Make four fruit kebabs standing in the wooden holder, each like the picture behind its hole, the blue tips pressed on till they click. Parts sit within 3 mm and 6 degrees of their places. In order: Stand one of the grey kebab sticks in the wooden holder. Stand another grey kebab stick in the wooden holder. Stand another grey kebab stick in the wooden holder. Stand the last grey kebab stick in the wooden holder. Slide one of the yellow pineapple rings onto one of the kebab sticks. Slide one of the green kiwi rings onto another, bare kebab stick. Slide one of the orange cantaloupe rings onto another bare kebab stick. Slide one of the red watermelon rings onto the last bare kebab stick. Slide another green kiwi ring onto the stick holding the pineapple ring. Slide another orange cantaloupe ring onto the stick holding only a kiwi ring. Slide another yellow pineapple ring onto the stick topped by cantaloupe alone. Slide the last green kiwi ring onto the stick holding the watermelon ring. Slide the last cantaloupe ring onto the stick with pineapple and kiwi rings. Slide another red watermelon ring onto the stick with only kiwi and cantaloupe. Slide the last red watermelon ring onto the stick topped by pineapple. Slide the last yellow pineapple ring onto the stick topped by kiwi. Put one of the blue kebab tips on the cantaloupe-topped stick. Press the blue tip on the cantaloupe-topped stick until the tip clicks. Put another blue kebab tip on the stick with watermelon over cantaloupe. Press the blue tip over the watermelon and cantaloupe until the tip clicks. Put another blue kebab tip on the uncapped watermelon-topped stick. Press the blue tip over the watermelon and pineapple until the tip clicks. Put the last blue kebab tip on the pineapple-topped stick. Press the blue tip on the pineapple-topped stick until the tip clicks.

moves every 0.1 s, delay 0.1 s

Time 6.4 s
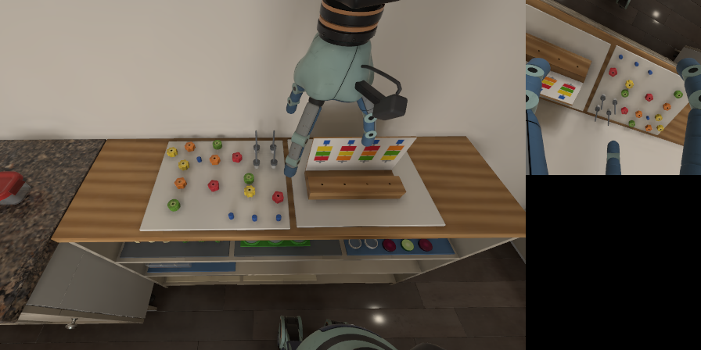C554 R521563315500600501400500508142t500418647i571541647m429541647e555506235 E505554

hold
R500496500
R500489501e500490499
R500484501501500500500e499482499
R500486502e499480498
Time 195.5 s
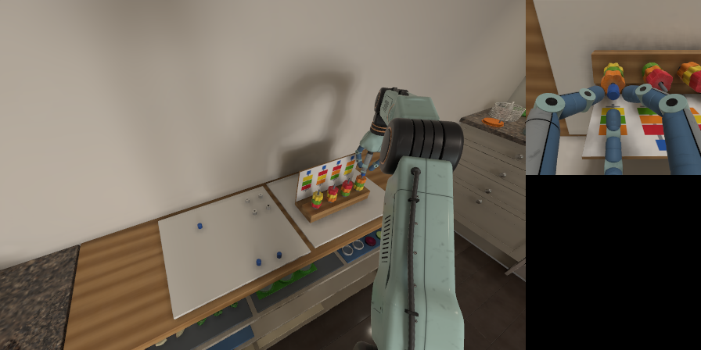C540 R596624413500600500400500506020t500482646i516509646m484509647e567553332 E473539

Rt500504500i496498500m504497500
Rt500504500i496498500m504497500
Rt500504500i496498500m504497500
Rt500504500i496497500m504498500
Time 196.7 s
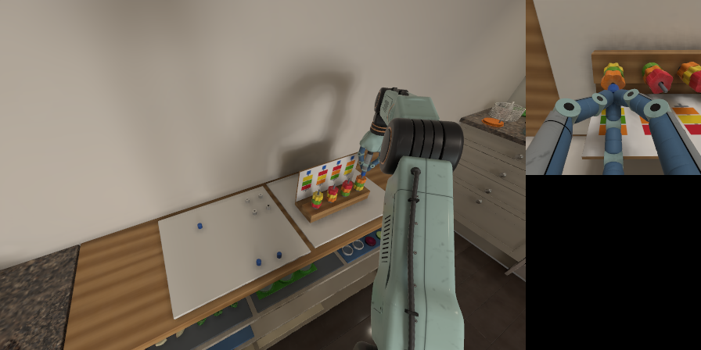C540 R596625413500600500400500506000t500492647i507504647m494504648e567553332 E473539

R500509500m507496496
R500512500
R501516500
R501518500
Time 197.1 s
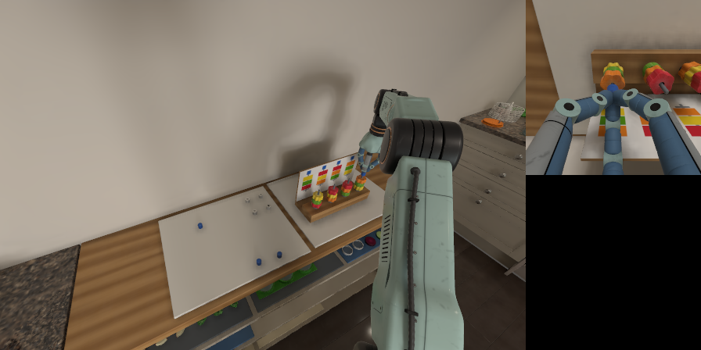C540 R596626414500600501400500506000t500492647i507502647m494502647e567553333 E473539

R501518500
R501516500t500506497i492497497m509496497
R502509500t500510495i488495494m513494494
R502501500i486494493m514493493
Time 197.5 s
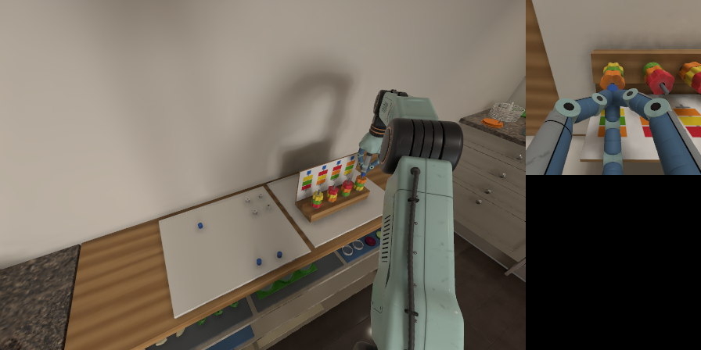C540 R596625414500600501400500506000t500492647i507502647m494502647e567553333 E473539

R501497500t500510494
R500495500
R500495500t500510495m513492491
R500498500
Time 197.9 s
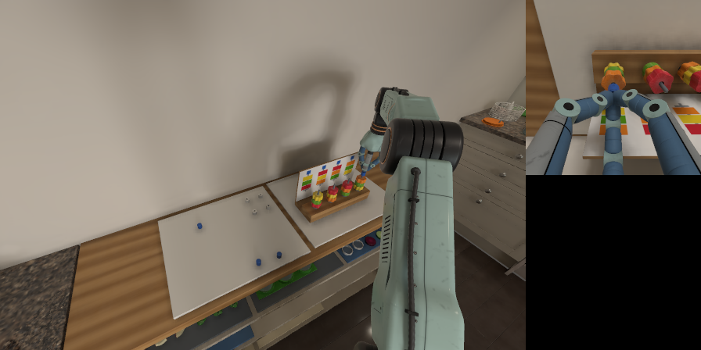C540 R596624413500600500400500506000t500493647i506503647m495503648e567553332 E473539

hold
hold
R498493499m513493492
R495486496t500504497i493497495m507496495
R483482486t500493499i505503498m495503498
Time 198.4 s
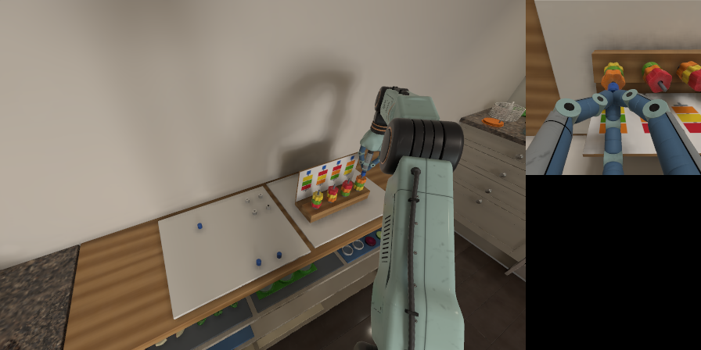C540 R595622413500600500400500506000t500493647i506503647m495503647e566552331 E473539

R470483475t500486499i512507499m487508499
R462491469t500487500i512508500m487508500
R460500467
R460507468
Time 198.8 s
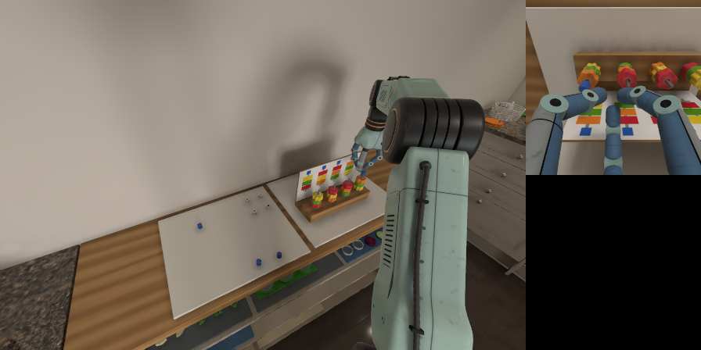C540 R582617402501600501400500506023t500480646i516509646m484509646e557535319 E473539

R461510468m499501500
R460512467
R461513468t500501500
R461515468
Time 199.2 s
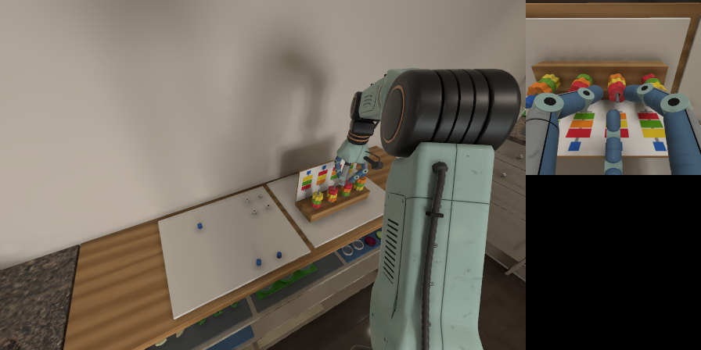C540 R565621388501600501400501506028t500478646i519511646m481511647e548526308 E473539

R462515469
R462516469
R462517469
R462517469
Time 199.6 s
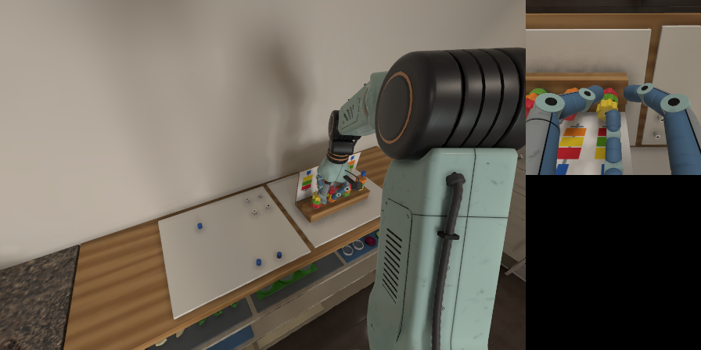C540 R548628375500600501400500506027t500479646i519511646m481511647e541521299 E473539

R463517470
R463519469
R463519470
R463520470
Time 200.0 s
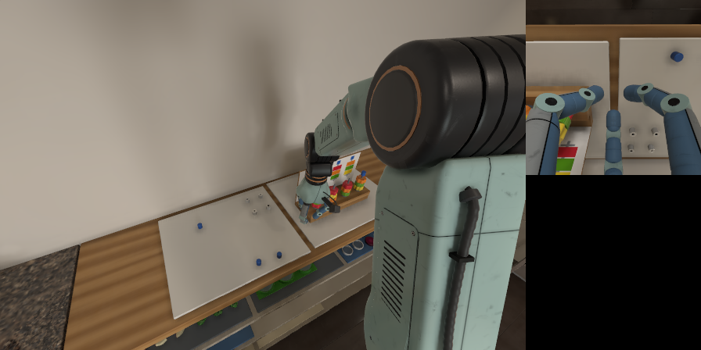C540 R531637361500600501400500506027t500479646i519511646m481511647e536519294 E473539

R464520470
R468520474
R474518479
R483515486
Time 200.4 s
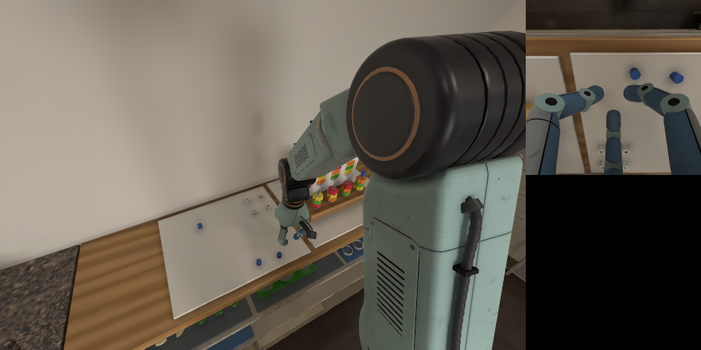C540 R516645350500600500400500506027t500479646i519511646m481511647e531519293 E473539

R491511491
R496505496
hold
hold
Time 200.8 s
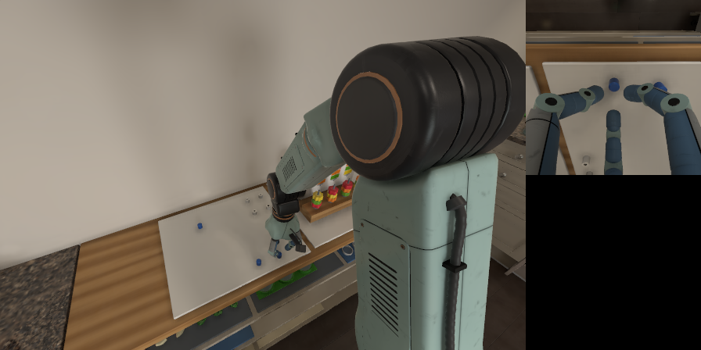C540 R512649346500600500400500506027t500479646i519511646m481511647e530520294 E473539

hold
R500507501t500502499i498499499m503498499
R499514501t500505498i493496497m507496497
R499519500t500501499i498499499m502499499
R500520499t500503499i496497498m504497498
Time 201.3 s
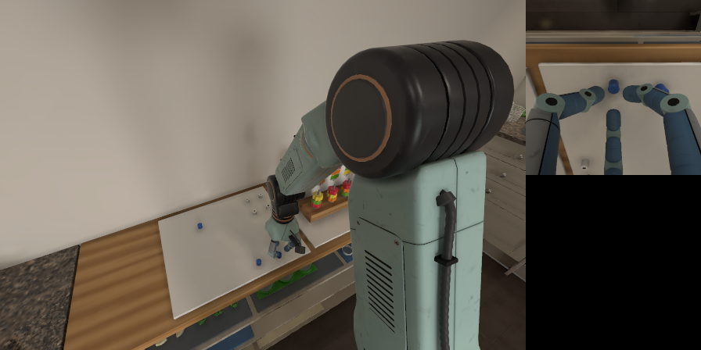C540 R512653346500600500400500506019t500482645i515509645m485509645e528522298 E473539

R500517499t500497502i503502502m497502502
R500511500t500501500i499500500m501499500
R500506500t500504499i495497498m505497498
R500502500t500499501i501501501m498501501
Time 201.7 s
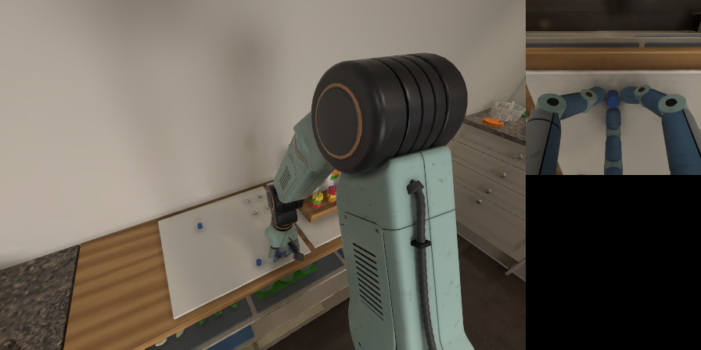C540 R512660346500600500400500506020t500482646i515509645m485509645e527524302 E473539

hold
Ri504502502m495503502
Rt500504500i498499501m502499501
Rt500505500
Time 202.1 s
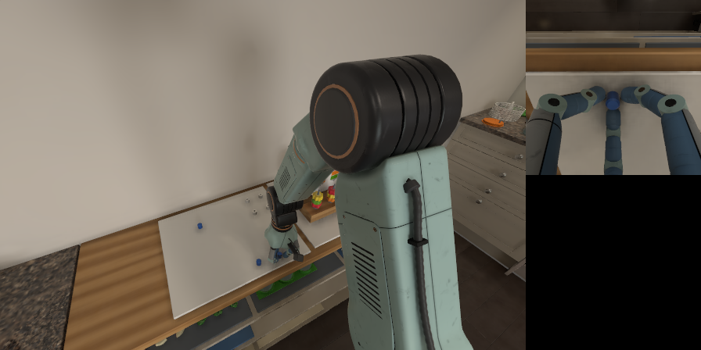C540 R512660346500600500400500506023t500481647i516510646m483510646e527524302 E473539

Rt500506500i496498500m504498500
Rt500505500i496497500m505497500
Rt500505500i496497500m505497500
Rt500502499i498498499m502499499
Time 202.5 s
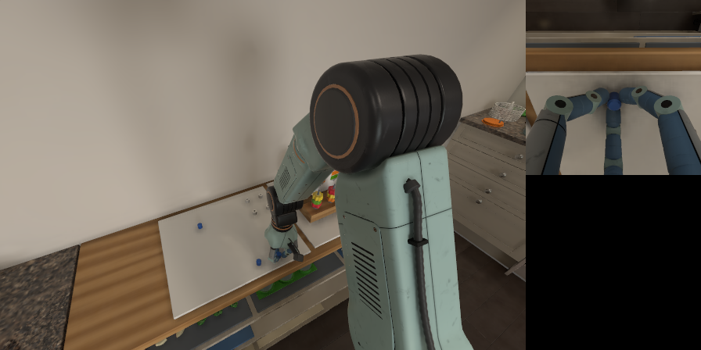C540 R512660346500600500400500506013t500487647i513508647m487508647e527524302 E473539

Rt500505497i494496496m506496496
Rt500508495i489494493m510494493
R500499500t500509495i489493493m511494493
R501493501
